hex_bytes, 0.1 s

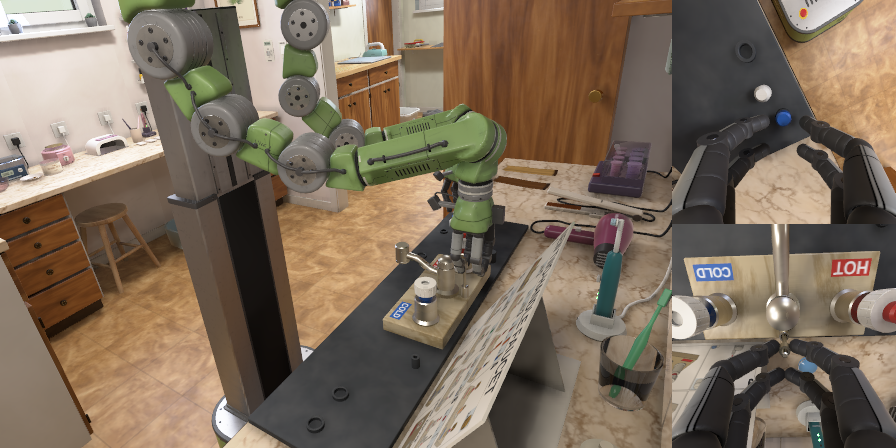R 219 475 742, 0 100 0, 57 0 82, 9, tips 18 -11 146, 18 14 146, -18 8 146, -18 -6 146. L 303 553 1170, 0 100 0, -43 0 90, 33, tips 19 24 147, 18 -24 147, -18 -24 146, -18 24 147. Base. Camera 593, -4 43 90, 99 10 0

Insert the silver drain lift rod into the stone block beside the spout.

800800800800800800E8D8007F27FA8008147FD8008197FA8007E67FA7FD801830800800800BDF800800800800800800800800800800800800800800800
